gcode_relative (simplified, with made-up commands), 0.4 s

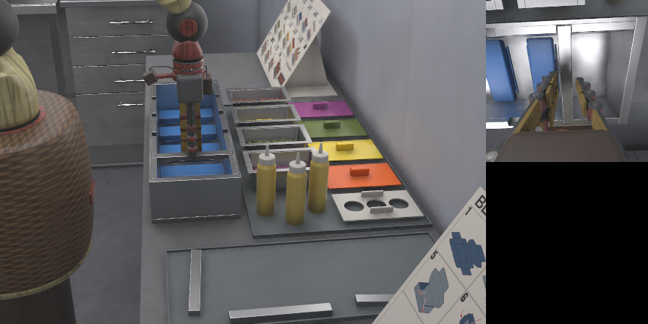R 420 31 118, 1 0 -100, 4 -100 0, 29. Base. Camera 424 -1225 749, 8 88 -47, 100 -8 1

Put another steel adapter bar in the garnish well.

G91 G1 X-1.0 Y-27.0 Z33.7 A-0.1 B-0.2 C-8.1 S29.5
